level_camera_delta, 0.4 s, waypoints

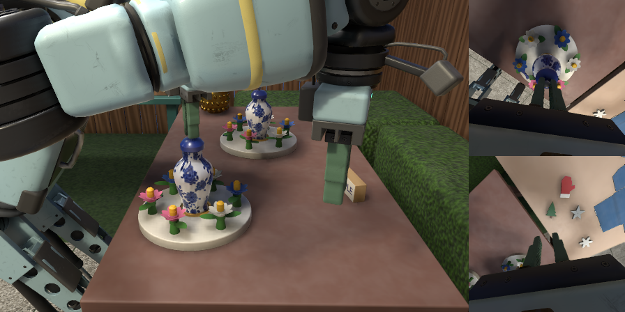R 113 207 385, 0 100 0, -35 0 -94, 22. L -86 260 718, 0 100 0, 43 0 -90, 11. Base. Camera 461, 0 40 92, 100 1 0

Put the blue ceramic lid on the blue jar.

R500500500 L500510500500500500498 B500500500
